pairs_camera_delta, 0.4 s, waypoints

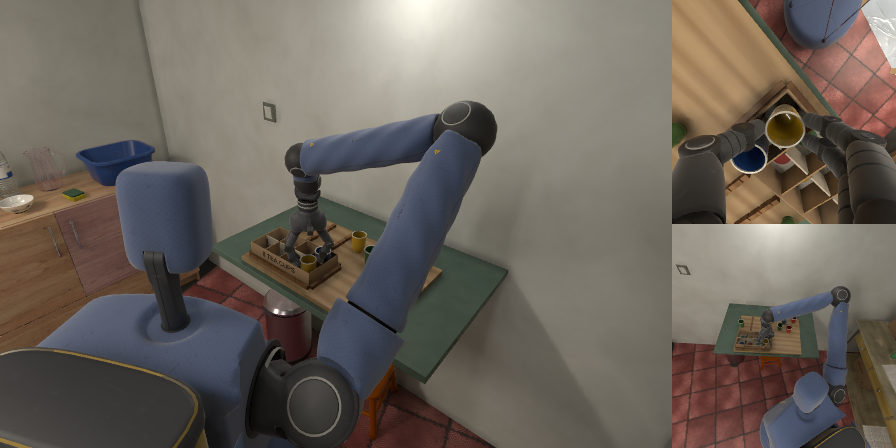R -86 106 1228, -2 87 50, -100 3 -8, 49, tips 0 -36 177, 15 34 178, -15 35 178. Camera 803, 2 -87 -49

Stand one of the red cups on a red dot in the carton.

position x=+0 y=+1 z=+0 rotation rx=-0.1 ry=+0.0 rz=+0.0 grip=+8 thumb thumb_x=+0 thumb_y=-4 thumb_z=+0 index index_x=+0 index_y=+5 index_z=+0 middle middle_x=+0 middle_y=+4 middle_z=+0
